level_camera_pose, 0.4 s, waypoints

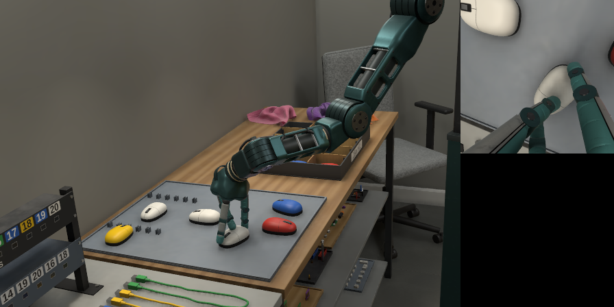R -61 652 1362, -20 97 16, 73 25 -63, 72, tips 0 26 142, 48 28 163, -44 25 164. Base. Camera 701, -2 32 95, 100 7 0
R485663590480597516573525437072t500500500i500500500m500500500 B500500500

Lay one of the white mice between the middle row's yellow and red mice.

R485664591481597517573526436054t500493504i486491501m511495501
